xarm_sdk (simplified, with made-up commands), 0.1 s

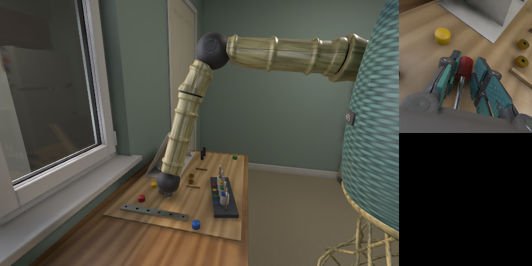R 809 -152 43, 48 -63 -62, -80 -61 0, 27. Base. Camera 332 539 563, 39 -88 -28, -91 -41 1
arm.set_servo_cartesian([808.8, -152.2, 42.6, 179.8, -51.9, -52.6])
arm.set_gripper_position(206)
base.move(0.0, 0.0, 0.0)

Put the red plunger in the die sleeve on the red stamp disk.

arm.set_servo_cartesian([808.9, -152.3, 45.4, 179.8, -51.9, -52.5])
arm.set_gripper_position(0)
